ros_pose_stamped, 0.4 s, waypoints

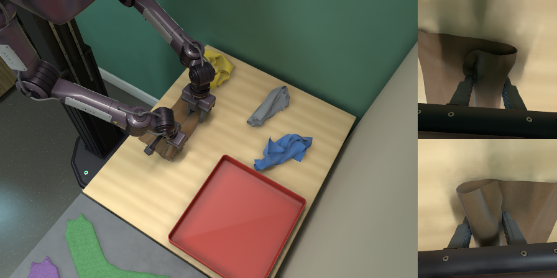R 394 -48 817, -1 17 -98, -100 0 1, 44. L 395 91 817, -1 -17 -99, 100 0 -1, 41. Base. Camera 799 -510 1957, -24 42 -88, 85 53 2
right_pose: {position: {x: 0.3944, y: -0.0475, z: 0.8167}, orientation: {x: -0.704, y: 0.705, z: 0.064, w: 0.060}}
right_gripper: {position: 0.0437}
left_pose: {position: {x: 0.3950, y: 0.0908, z: 0.8166}, orientation: {x: 0.704, y: 0.705, z: -0.063, w: 0.058}}
left_gripper: {position: 0.0414}
base: {forward: 0.0000, left: 0.0000, turn_left: 0.000}

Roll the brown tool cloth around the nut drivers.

right_pose: {position: {x: 0.3944, y: -0.0479, z: 0.8181}, orientation: {x: -0.704, y: 0.705, z: 0.064, w: 0.060}}
right_gripper: {position: 0.0407}
left_pose: {position: {x: 0.3949, y: 0.0904, z: 0.8180}, orientation: {x: 0.704, y: 0.705, z: -0.062, w: 0.059}}
left_gripper: {position: 0.0384}
base: {forward: -0.0001, left: -0.0001, turn_left: 0.000}
